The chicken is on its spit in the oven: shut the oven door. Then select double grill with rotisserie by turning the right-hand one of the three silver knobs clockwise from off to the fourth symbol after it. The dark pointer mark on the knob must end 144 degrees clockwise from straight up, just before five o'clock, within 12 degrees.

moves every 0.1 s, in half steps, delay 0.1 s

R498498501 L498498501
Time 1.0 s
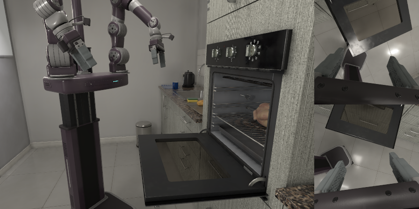C513 R438510434549586514555482418094e388419476 L504512520512595472460479411094e445418561

R501506502
R506516504502502499500
R513534506503504497500 L501500502
R521556506504506492460
R529576509506508492460
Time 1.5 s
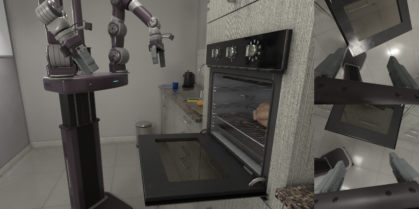C513 R440516434550585514553483417079e389420473 L504512521512595472460479411094e445418561

R533590510508510491460
R534598512509512489460
R534598512507512489475
R534600512508512491500
R534600512508512491500
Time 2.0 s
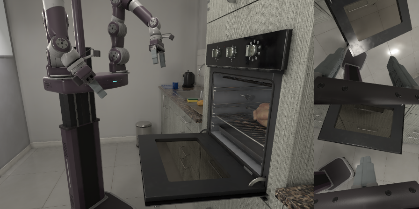C513 R451544437559579517543487411000e403434449 L504512520512595472460479411094e445418561

R533598510507512489500
R533598510507512489500
R534598512507512489500
R534600512507512489500
R531600511505512490500
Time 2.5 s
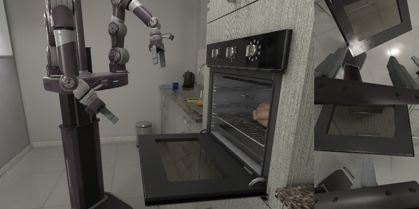C513 R459569440566573517534491407000e414455437 L504512520512595472460479411094e445418561

R529600509505512490500
R528600507506512492500
R526600508506512492500
R524602509506512492500
R522602507506510492500
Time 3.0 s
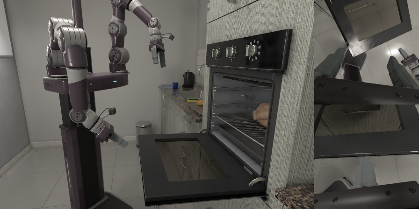C513 R468599442574566515524495403000e425493431 L504512520512595472460479411094e445418561

R519604506506510492500e498618526 Le503500501
R516604505504510492500e486618539 Le501500497
R513596506504508494500e486610539 Le501500497
R510586505502508495500e488596532 Le501500497
R508564504501506497500e491574524 Le501500497
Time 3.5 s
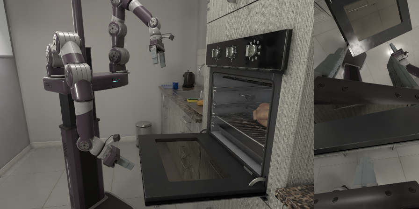C513 R473624443579560514518499402000e424518437 L504512521512595472460479411094e445418561

R504540501501504497500
R502520499
hold
R498500501
hold
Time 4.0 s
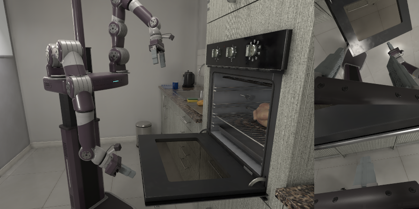C513 R474632444580559513516500401000e422530441 L504512520512595472460479411094e445418561

hold
R506502500
R516510503
R527522505
R541534509
R552538510
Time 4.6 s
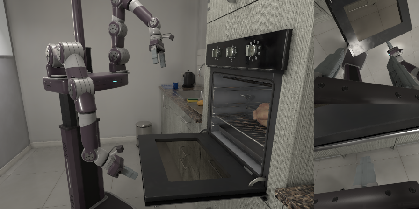C513 R478635444580559513516500401000e424533443 L504512520512595472460479411094e445418561

R552538510
R542528507
R532514506
R520494504 L496498501
R513476502
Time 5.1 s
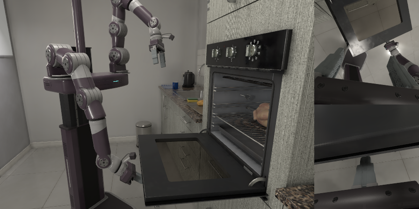C513 R491643446580559513516500401000e428543451 L504512521512595472460479411094e445418561

R508462499
R503452501
R503434501
R506422500499500498500
R513416500
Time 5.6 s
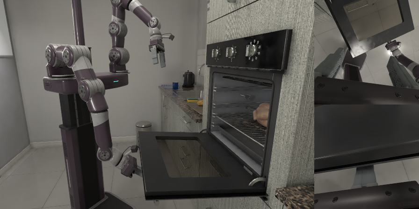C513 R491631446579560512515500401000e432527448 L504512520512595472460479411094e445418561

R517412500
R522412503
R527412504
R530414502
R533416504
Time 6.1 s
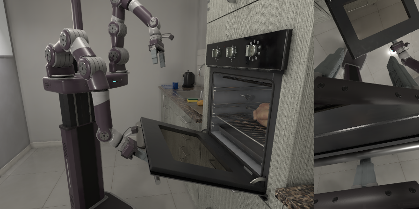C513 R493609447579560512515500401000e436506448 L504512520512595472460479411094e445418561

R535418503
R537418504
R538420506
R542422505
R544424506
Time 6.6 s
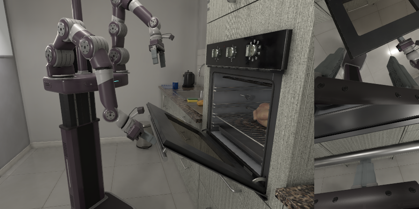C513 R500590448579560512515500401000e438490450 L504512520512595472460479411094e445418561

R547424507
R549426507
R551430508
R553432507
R558432508
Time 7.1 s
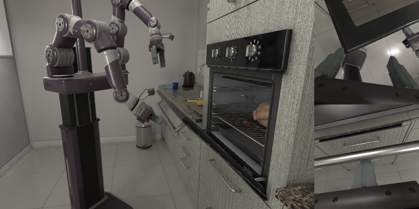C513 R513570450580559512515500401000e440473457 L504512520512595472460479411094e445418561

R562436508
R565438510
R564442508
R565444510
R566448509
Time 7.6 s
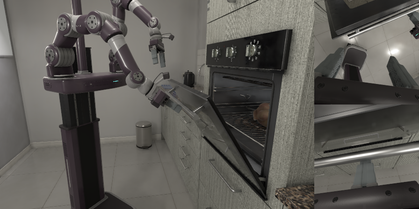C513 R529554452580559513515501401000e443466461 L504512520512595472460479411094e445418561

R569450510
R569454510
R570456512
R567462511
R565466510
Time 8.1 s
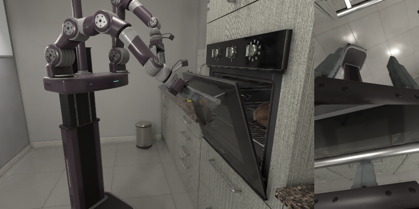C513 R546544455580559513515501401000e449466464 L504512521512595472460479411094e445418561

R560472507
R556478508
R549482507498500501500
R544484506
R537488504
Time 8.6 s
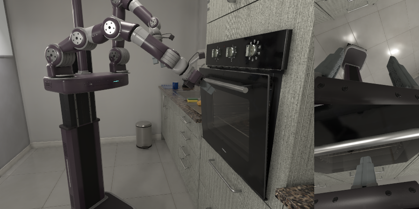C513 R563537457580559513516500401000e456473466 L504512521512595472460479411094e445418561

R528492503
R515494501
hold
hold
hold
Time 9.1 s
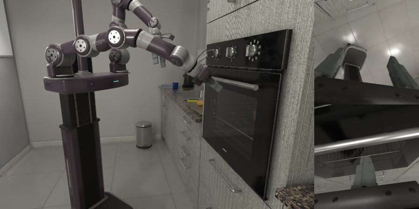C513 R570535458580559512516500401000e459481467 L504512521512595472460479411094e445418561

hold
hold
R496498499
R494498500
hold
hold
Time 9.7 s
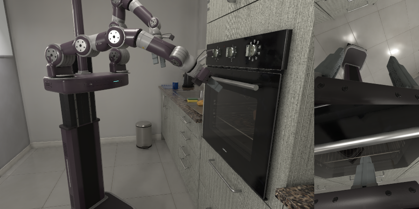C513 R569535458580559512515500401000e459480467 L504512521512595472460479411094e445418561

R494496500 L497498499499500498500
R486498496500502500500 L506496492498500494500
R474500492 L517494482494502487500
R453506486501504504500 L530490464490504478500
R433508478500504506500 L542488450486504471500
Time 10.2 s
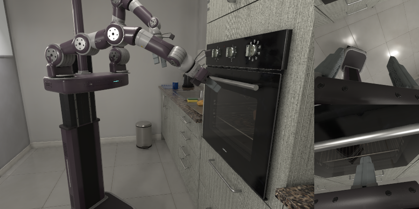C513 R567535458580559512515500401000e458477467 L506512519516594470459479411094e445418561

R414512470499506509500 L547484440485504467500
R402514466499508511500 L549482433484504465460
R396516462500510513500 L551480426483502463460
R396516462500510513500 L551478421483502463471
R402516460501510515500 L550478424486500465500
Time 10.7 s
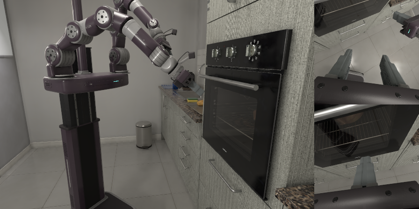C513 R546538449576565506507500400000e448461464 L520508502540581458450481416054e449419557

R408516460501512516500 L549478426488498464500
R407516458501514516500 L549478422488496464500
R404514455502514518500 L550476417486496465500
R402514449503516520500 L553476414486494465500e521572463
R402516447501518521500 L556476411488492464500e532560447
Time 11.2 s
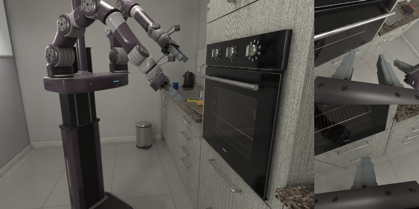C513 R521543437567574498496502400000e438451459 L534504481563560451447488416047e454433550

R403518446501518521500 L561476407487490462500e537558435
R403514446503518520500 L562476409487490462500
R408514453503516520500 L563478413488488464500
R421512461502514518500 L566478416488484466500
R440510472500512513500 L573480422490482465500
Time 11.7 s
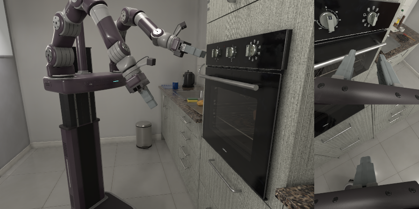C513 R494547421550586490479501402000e429443453 L553498455584530455454496411047e467451528

R462508481501508508500 L575484430490480465500
R480504492 L574488443492480469500
L569490455493480475500
R495498504 L554492471494484481500
L533496486495490487500
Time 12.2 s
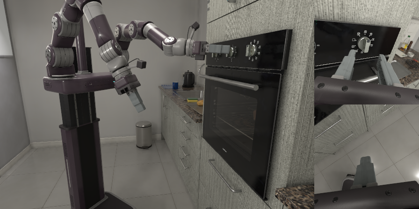C513 R488548417546588488474500403000e427443451 L571495439595506469469500405047e478469511

L514496497
hold
L499498503499500498500
R499500503 L499498503
hold
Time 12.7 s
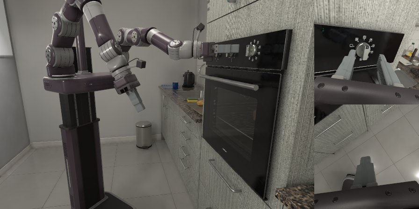C513 R487548418546588488474500403000e427443451 L576495437596500474474500404047e481476507

hold
hold
R501498504 L496496506
hold
R499498504
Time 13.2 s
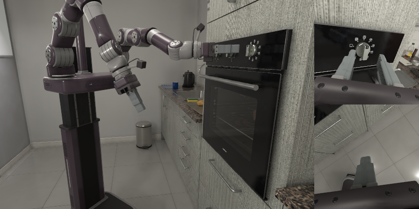C513 R488548418546588488474500403000e427443451 L576495437596500474474500404047e480476507

L499498504
hold
L501498504500500500481
L509502501500496500500
L520504497500494500500
L534506495500494500500
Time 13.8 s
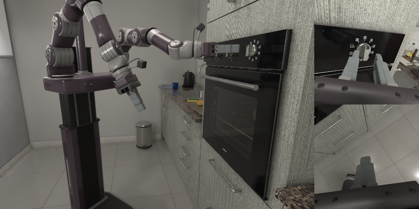C513 R488548418546588488474500403000e427443451 L577495437597500475475500403028e481477506

L540506495500494500500
R499500503 L535504497
L523500499
L510496503499500498500
hold
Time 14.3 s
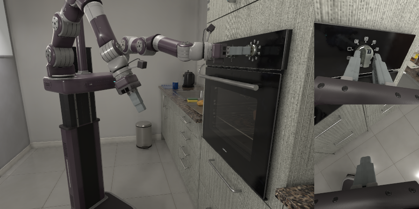C513 R488548418546588488474500403000e427443451 L586497435598501479479500402028e487489502

hold
L501498504500500500472
hold
hold
L503498503499502498500
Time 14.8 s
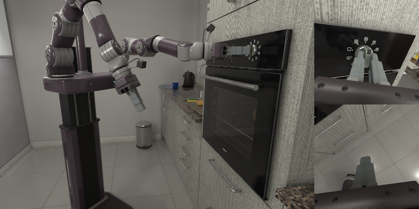C513 R488548418546588488474500403000e427443451 L586497435598501480480500402016e487489502

hold
L503498503509502497500
L503498503523502494500
L503498503543502490500
L503498503562502485500
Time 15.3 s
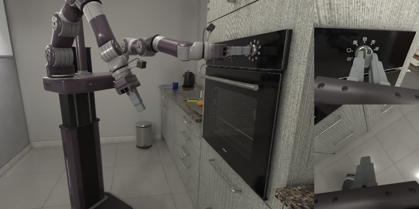C513 R488548418546588488474500403000e427443451 L586497435598501480480517404016e487488502

L505498502576502482500
L505498502588502480500
L508498504596502478500
L510498503599502479500
L510498503602502478500
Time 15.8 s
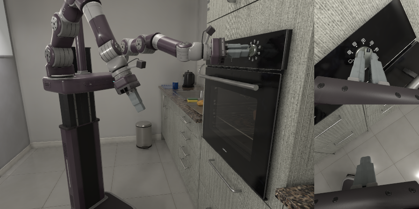C513 R487548418546588488474500403000e428443451 L585497435598500480489584448014e487485501

L510498503602504478500
L510498503600502478500
L510498503599502479500
L510498503595502480500
L510498503588502480500
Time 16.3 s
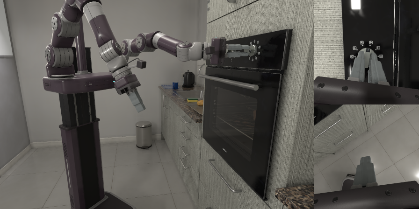C513 R488548418546588488474500403000e428443451 L585497435598501479505596528014e487483501

L508498504576500482500
L508498504562502483500
L508498504548502486500
L506498504535502490500
L506498504520502495500
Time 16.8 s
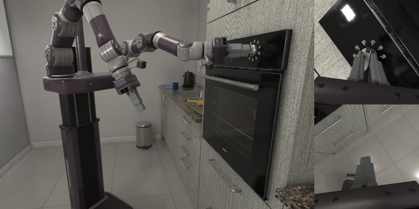C513 R488548418546588488474500403000e428443451 L585497435598501480515562577015e487483501

hold
hold
L506498504501502497515
L506498504501502497513
hold
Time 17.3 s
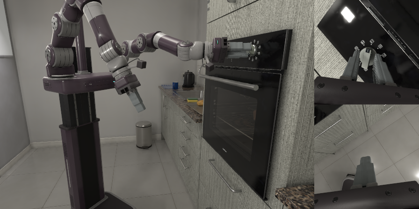C513 R488548418546588488474500403000e427443451 L586497435598501480516559579030e488483501

L495498504
L487498505
L469500508
L450498515500502500540
L432494519500500500540
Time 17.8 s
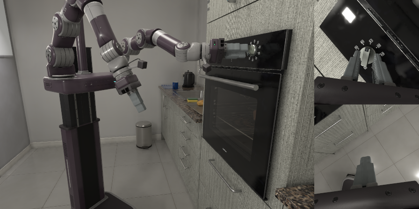C513 R488548418546588488474500403000e427443451 L582497436598500479517559579034e486478502

L419496522500498500540
L419498522500498500525
L428498518
L448500514
L465498510
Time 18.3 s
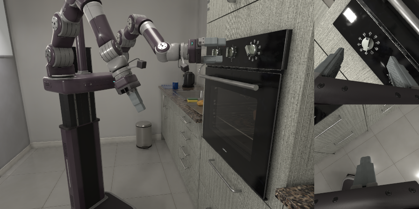C513 R488548418546588488474500403000e427443451 L562497440598500478518558579093e475460504

L482498508
hold
hold
R499498503498500501540
R499498503500500500540
